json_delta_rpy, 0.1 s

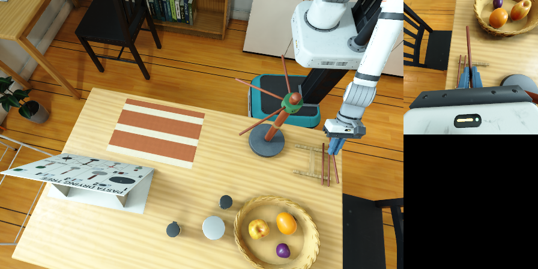R 107 659 931, 0 54 -84, 100 0 0, 7. Base. Camera 552 942 1719, 4 -38 -93, -100 -6 -2

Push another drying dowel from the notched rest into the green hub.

{"arm": {"position": {"x": 7.9, "y": -1.1, "z": 21.2}, "rotation": {"roll": 0.0, "pitch": -0.6, "yaw": 1.1}, "grip": 0.00}}
